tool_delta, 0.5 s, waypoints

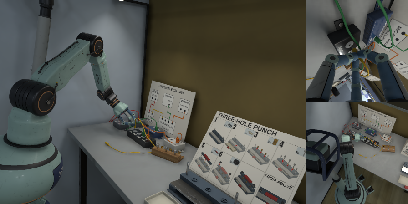R -83 458 1321, 72 68 -13, 68 -73 0, 1, tips 0 -5 142, 10 3 144, -10 1 144. Base. Camera 539, 2 23 97, 100 -7 0

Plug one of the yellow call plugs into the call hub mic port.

R500497502499497497499t500508495i482492488m520493488 B500500500
